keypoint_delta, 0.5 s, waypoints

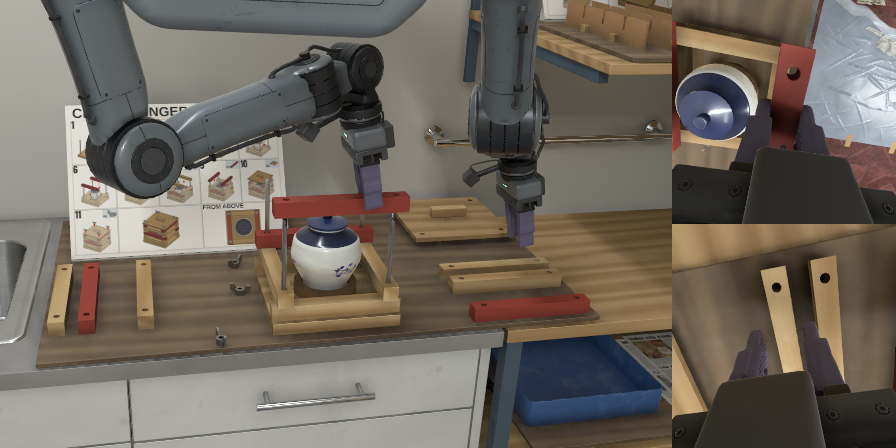R 373 588 1412, 17 98 4, 23 0 -97, 36. L 71 442 1193, 17 98 4, 23 0 -97, 25. Base. Camera 680, 2 38 92, 100 -4 0

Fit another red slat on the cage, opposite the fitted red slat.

R501529501 L500567506493501526504501478 B500500500
